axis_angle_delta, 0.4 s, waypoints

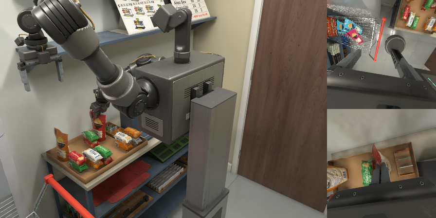R 701 0 1022, 47 2 -88, 5 -100 0, 2. L 297 448 1474, 0 0 -100, 0 -100 0, 110. Base. Camera -611 832 1822, 60 -66 -45, -74 -67 0

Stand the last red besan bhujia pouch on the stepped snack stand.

right position: -0.1 0.0 4.7; rotation: 0.94 -0.31 0.15 0.1; gripper: 0.1
left position: -0.1 0.0 0.0
base: 0.0 0.0 0.0
